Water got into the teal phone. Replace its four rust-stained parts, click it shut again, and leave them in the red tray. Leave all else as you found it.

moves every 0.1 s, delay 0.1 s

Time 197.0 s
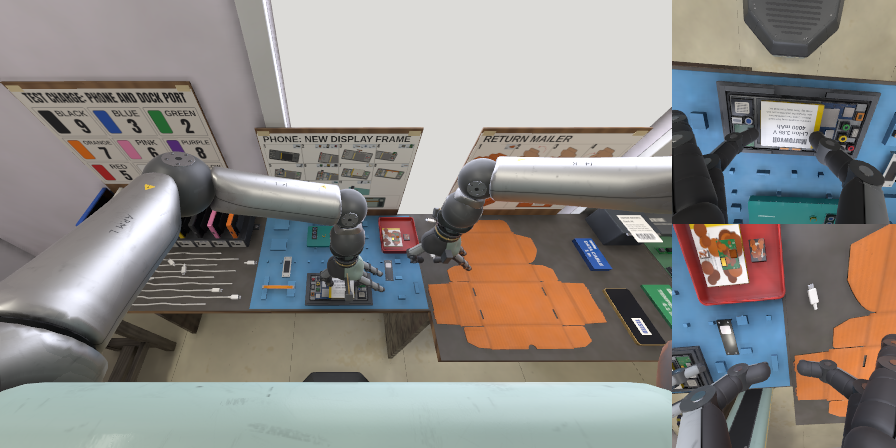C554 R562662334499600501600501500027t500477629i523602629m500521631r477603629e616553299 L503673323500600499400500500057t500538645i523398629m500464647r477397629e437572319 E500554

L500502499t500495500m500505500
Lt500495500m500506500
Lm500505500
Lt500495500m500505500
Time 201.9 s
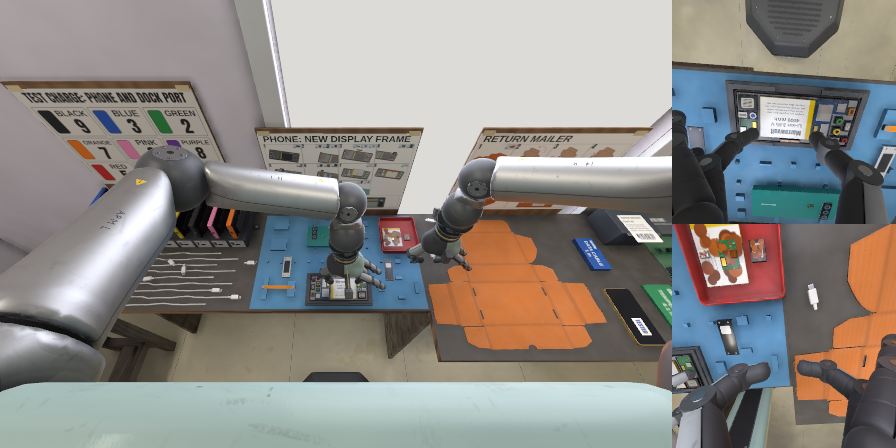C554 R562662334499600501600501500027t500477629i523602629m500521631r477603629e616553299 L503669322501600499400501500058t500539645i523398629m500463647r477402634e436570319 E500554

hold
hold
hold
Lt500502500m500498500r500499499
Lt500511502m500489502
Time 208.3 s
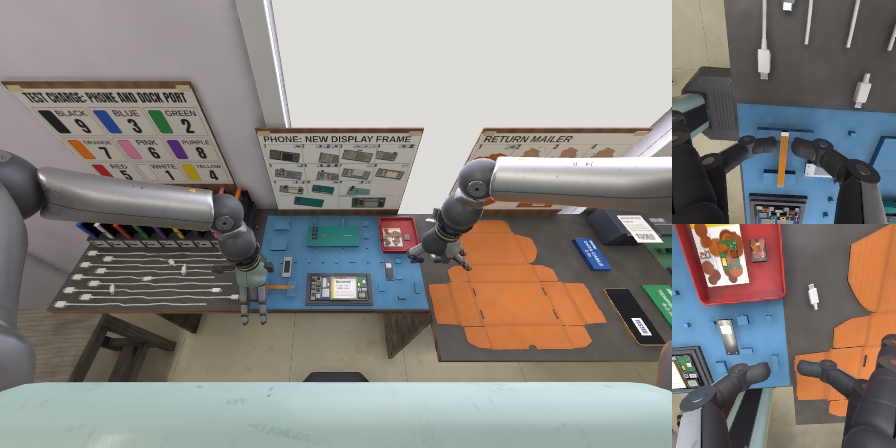C554 R563662334499600501600501500027t500477629i523602629m500521631r477603629e617553299 L445677321500600499500501600014t500517629i523397629m500486631r477399631e389560305 E500554

L500506499
L500504499
hold
hold
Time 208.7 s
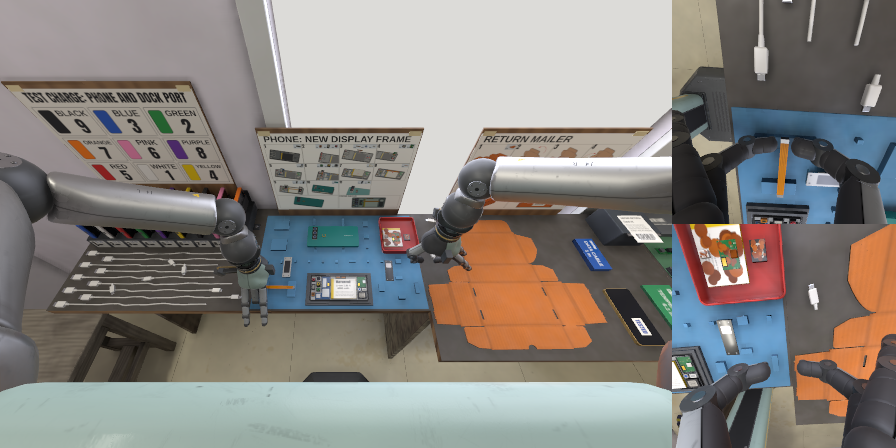C554 R563662334499600501600501500027t500477629i523602629m500521631r477603629e617553299 L445679321500600499500501600014t500517629i523397629m500486631r477399631e389561305 E500554

hold
Lt500497500m500503500r500498498
Lt500495500m500505500
hold
Lt500496500m500505500
Lt500496500m500505500
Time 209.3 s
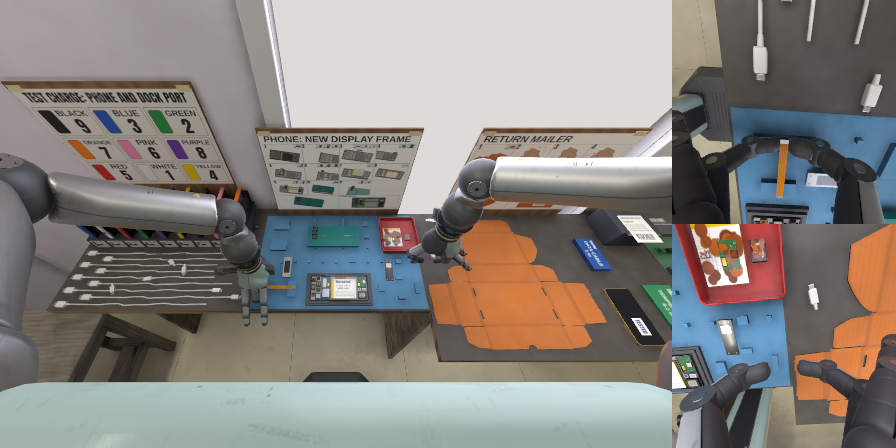C554 R563662334499600501600501500027t500477629i523602629m500521631r477603629e617553299 L445679321500600499500501600006t500513629i523397629m500490631r477400632e389561305 E500554

Lm500505500
Lt500500499i500501501m500502499
Lt500498497i500503503m500505496r500499499
Lt500497497i500506505m500506496r500504503
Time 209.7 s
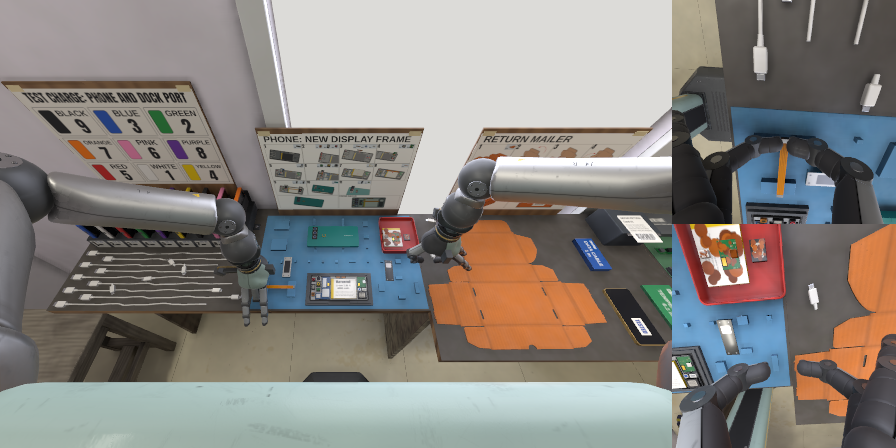C554 R563662334499600501600501500027t500477629i523602629m500521631r477603629e617553299 L445679321500600499500501600003t500512630i523397629m500491631r477400632e389561305 E500554

Li500507505r500507505
Lt500495498i500507505m500506497r500507505
Li500506505r500504503
Li500507504
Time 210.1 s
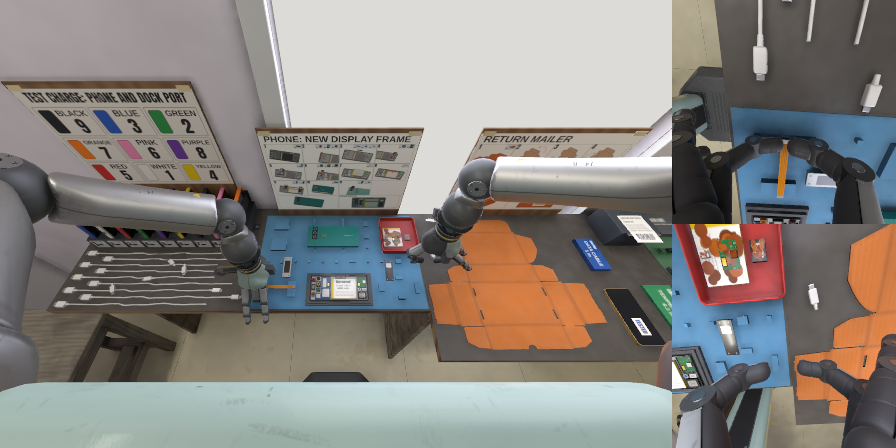C554 R563662334499600501600501500027t500477629i523602629m500521631r477603629e617553299 L445679321500600499500501600003t500512629i523405635m500492631r477411640e389561305 E500554

Li500507504r500499499
Li500507504m500507496
Li500507504
hold
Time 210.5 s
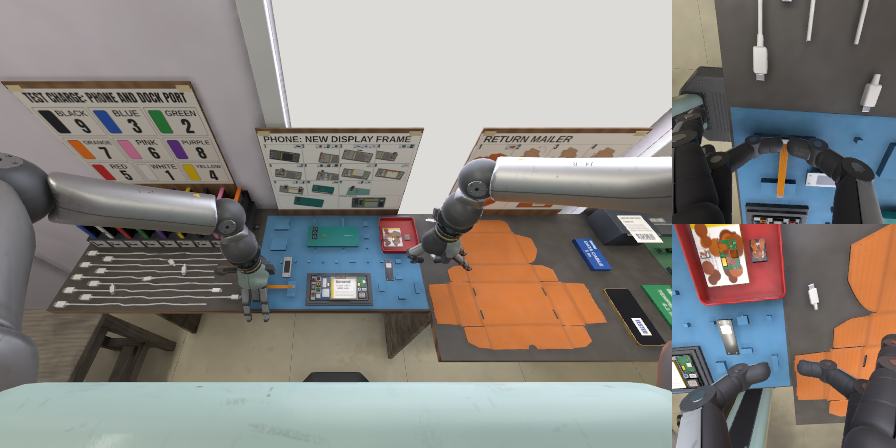C554 R563662334499600501600501500027t500477629i523602629m500521631r477603629e617553299 L445679321500600499500501600003t500512629i523413640m500491631r477414642e389561305 E500554

L499496499i500507504r500497498
L499488499i500506503
L506482499
L518480499
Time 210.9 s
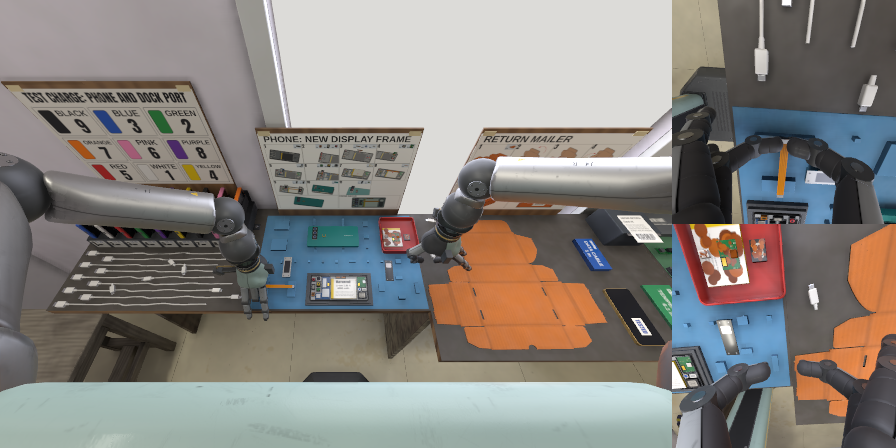C554 R563662334499600501600501500027t500477629i523602629m500521631r477603629e617553299 L445676321500600499500501600003t500512629i523420644m500491631r477415643e389559305 E500554

L531485500
L543492501e537500522
L549498502e543503523
L550499502e545506520
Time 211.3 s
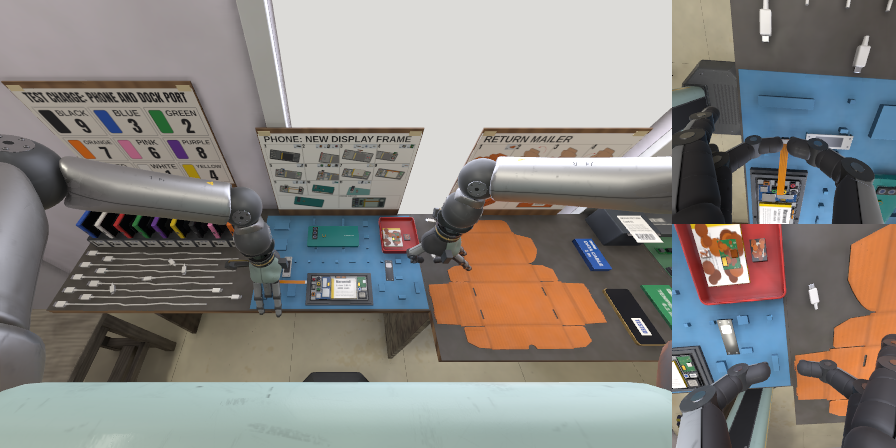C554 R563662334499600501600501500027t500477629i523602629m500521631r477603629e617552299 L460671322500600499500501600003t500512629i523422645m500491631r477415643e403558313 E500554

L550499501e546507517
L548500500e546506514
L546500501e542508510
L540503501500499500500e537510506
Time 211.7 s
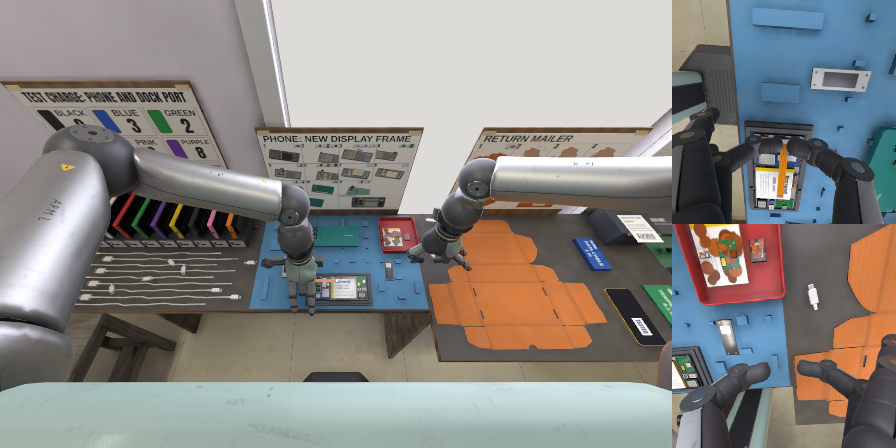C554 R562662334499600501600501500027t500477629i523602629m500521631r477603629e617552299 L482671323500600499500501600003t500512629i523422645m500491631r477415643e422561319 E500554

L528507501e527510503
L514512500e517509501
L503511499
hold
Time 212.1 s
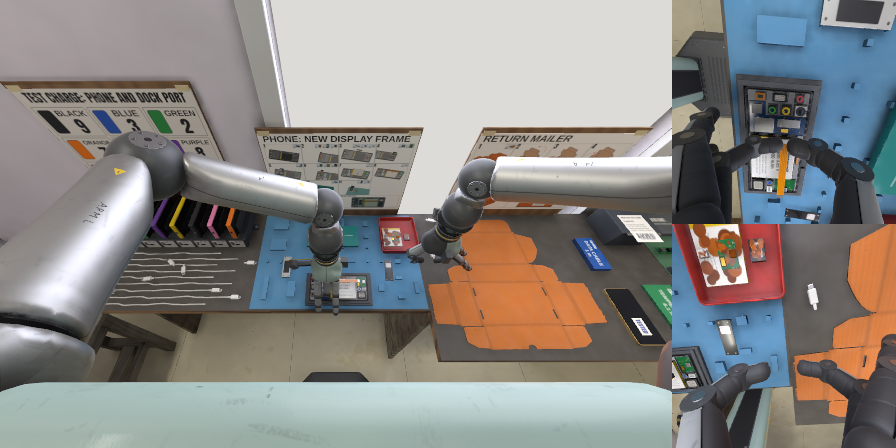C554 R562662334499600501600501500027t500477629i523602629m500521631r477603629e616552299 L492675323499600498499502600003t500512629i523422645m500491631r477415643e430565320 E500554

hold
hold
hold
hold
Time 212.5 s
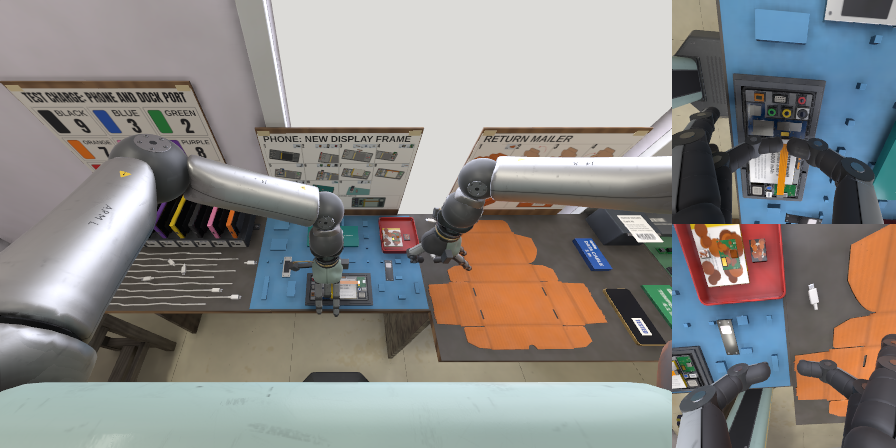C554 R562662334499600501600501500027t500477629i523602629m500521631r477603629e617552299 L492676323499600499499501600003t500512629i523422645m500491631r477415643e430565320 E500554

hold
hold
L499500500
hold
L499499499
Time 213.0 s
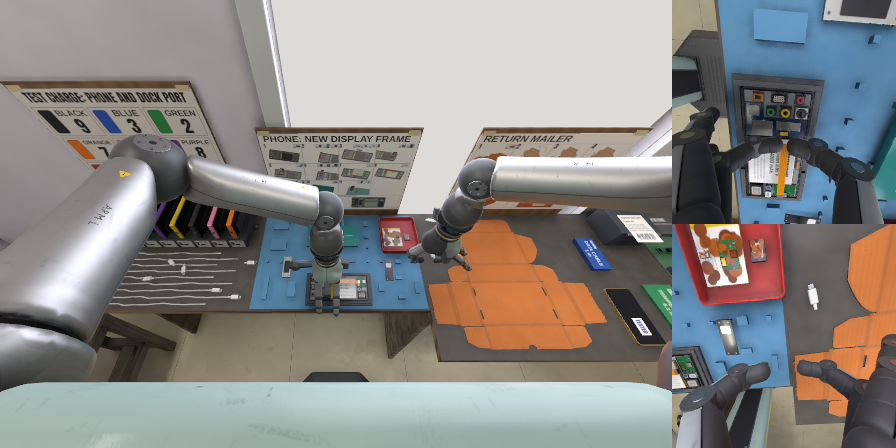C554 R562662334499600501600501500027t500477629i523602629m500521631r477603629e617553299 L492676323499600499499501600003t500512629i523422645m500491631r477415643e430565320 E500554

hold
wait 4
L499503499
L499506498501500499500
L499505498
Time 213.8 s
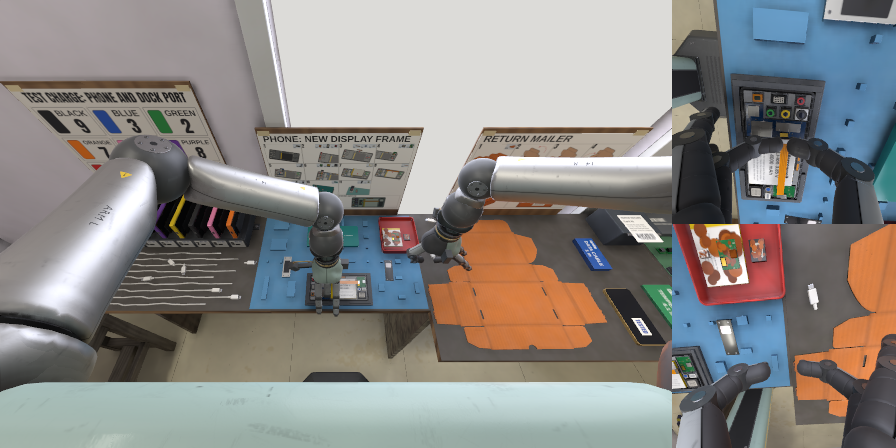C554 R562662334499600501600501500027t500477629i523602629m500521631r477603629e616553299 L492677323500600499499501600003t500512629i523422645m500491631r477415643e430566320 E500554

L499503498500500499500
L499502499
hold
hold
